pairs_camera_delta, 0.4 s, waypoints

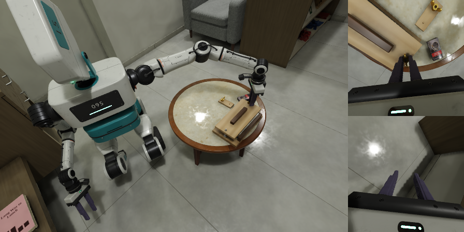R -462 539 1004, 35 90 27, -22 36 -90, 50. L 464 -81 1086, 14 62 77, 1 -78 63, 17. Base. Camera 1364, -14 -62 -77

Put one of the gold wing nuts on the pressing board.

R: position x=+0 y=+0 z=+0 | L: position x=-1 y=+2 z=+2 rotation rx=+0.0 ry=+0.0 rz=+0.1 grip=+27 | base forward=+0 left=+0 turn_left=+0.0
